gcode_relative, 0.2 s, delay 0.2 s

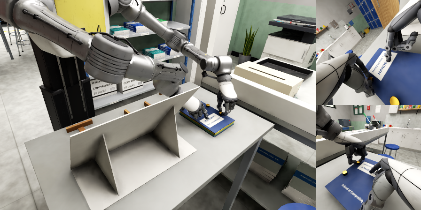R 566 207 37, -1 53 -85, 100 -2 -2, 75, tips 8 -12 132, 16 110 135, 7 47 81, -11 43 72. L 668 286 33, 3 -2 -100, -74 67 -4, 3, tips 17 -36 122, 19 -62 123, 7 -49 68, -11 -46 60. Base. Camera 832 -529 565, -46 70 -55, 82 57 4

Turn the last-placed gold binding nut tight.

T1 G91 G1 X0.0 Y0.0 Z0.0 A0.0 B0.0 C0.0 S60.0
T2 G91 G1 X0.4 Y-0.2 Z0.2 A0.0 B-0.4 C-2.1 S0.0
T2 M100 (thumb) -1.9 16.6 6.6
T2 M100 (index) -3.0 -14.3 7.9
